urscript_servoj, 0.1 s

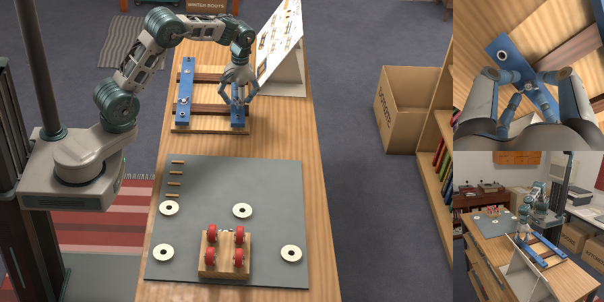R joints -50 17 33 84 0 63 -66, 534 374 73, -1 0 -100, -18 98 0, 49, tips 0 -34 157, 33 0 157, 0 33 157, -34 0 157. Torso joints 588. Base. Camera 514 -1280 1308, -1 75 -67, 100 3 2
servoj([-0.8765, 0.2898, 0.5762, 1.4742, -0.0057, 1.0969, -1.1573])
rq_move(178)
set_thumb([0.000, -0.034, 0.157])
set_index([0.033, 0.000, 0.157])
set_middle([0.000, 0.033, 0.157])
set_ring([-0.034, 0.000, 0.157])
set_torso([0.588])
set_base([0.000, 0.000, 0.0000])

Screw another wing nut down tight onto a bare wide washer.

servoj([-0.8543, 0.2584, 0.5658, 1.4936, -0.0015, 1.0838, -1.3187])
rq_move(191)
set_thumb([0.000, -0.030, 0.157])
set_index([0.028, 0.000, 0.157])
set_middle([0.000, 0.028, 0.157])
set_ring([-0.029, 0.000, 0.157])
set_base([0.000, 0.000, 0.0002])
